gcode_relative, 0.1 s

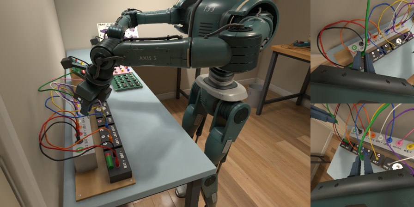R 527 -3 1055, 36 53 -77, 61 -76 -23, 11. L 619 202 1055, 34 -37 -87, -64 -77 8, 11. Base. Camera 609 776 1365, -31 -82 -48, -94 35 0

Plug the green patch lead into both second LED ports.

T1 G91 G1 X4.4 Y22.6 Z-1.8 A-0.8 B-1.9 C0.2 S0.0
T2 G91 G1 X8.8 Y-0.1 Z-2.4 A-0.7 B-1.5 C0.3 S0.0
